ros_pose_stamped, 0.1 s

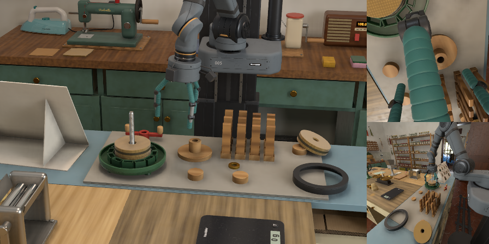R 488 -120 144, 1 -7 -100, -87 -50 3, 128. Camera 2239 97 894, -91 -11 -40, -12 99 1
pose: {position: {x: 0.4879, y: -0.1200, z: 0.1439}, orientation: {x: 0.865, y: -0.501, z: 0.019, w: 0.028}}
gripper: {position: 0.1280}

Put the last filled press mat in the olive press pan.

pose: {position: {x: 0.4756, y: -0.0691, z: 0.1509}, orientation: {x: 0.864, y: -0.500, z: 0.026, w: 0.048}}
